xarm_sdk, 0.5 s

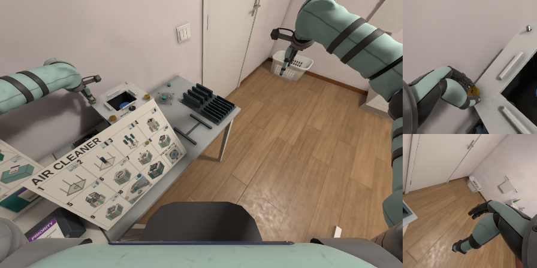R 620 -321 326, -3 0 -100, 84 -54 -3, 69, tips 12 -2 104, 18 80 105, 3 80 105. L 594 500 188, 0 0 -100, -73 -68 0, 17, tips 13 -25 104, 17 -56 105, 3 -52 105. Base. Head 0 52. Camera 102 1 621, 57 0 -82, 0 -100 0
right.set_servo_cartesian([619.8, -321.1, 325.7, -178.3, 0.9, 57.2])
right.set_gripper_position(723)
right.move_thumb(12.1, -1.5, 104.0)
right.move_index(17.9, 79.7, 105.3)
right.move_middle(3.3, 79.6, 105.3)
left.set_servo_cartesian([593.5, 499.6, 188.3, 179.9, 0.2, -47.0])
left.set_gripper_position(177)
left.move_thumb(13.3, -24.7, 103.9)
left.move_index(17.5, -55.7, 105.1)
left.move_middle(2.9, -52.5, 104.6)
base.move(0.0, 0.0, 0.0)
head.move(0.0, 51.5)

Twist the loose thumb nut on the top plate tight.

right.set_servo_cartesian([619.9, -321.1, 325.6, -178.3, 0.9, 57.2])
right.set_gripper_position(724)
right.move_thumb(12.2, -2.0, 104.2)
right.move_index(18.0, 80.4, 105.3)
right.move_middle(3.3, 80.2, 105.3)
left.set_servo_cartesian([593.1, 499.9, 188.1, 179.7, 0.0, -99.9])
left.set_gripper_position(21)
left.move_thumb(14.7, -41.1, 98.4)
left.move_index(16.9, -42.9, 101.0)
left.move_middle(3.4, -49.3, 102.4)
base.move(0.1, -0.1, 0.0)
head.move(-0.1, 51.4)
